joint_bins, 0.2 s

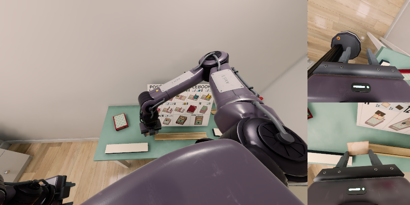R joints 88 39 -114 121 -69 -14 3, 341 -137 873, -1 -1 -100, -24 -97 1, 61. L joints 102 85 -125 143 -75 -17 44, 252 282 919, 0 0 -100, 98 -19 0, 50. Torso joints 778. Base. Head -29 52. Camera 121 -35 1483, 54 -30 -79, -48 -88 0

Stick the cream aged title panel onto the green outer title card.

131 100 132 93 129 144 118 127 129 128 128 129 127 129 128 116 127 128 128 128 128 128
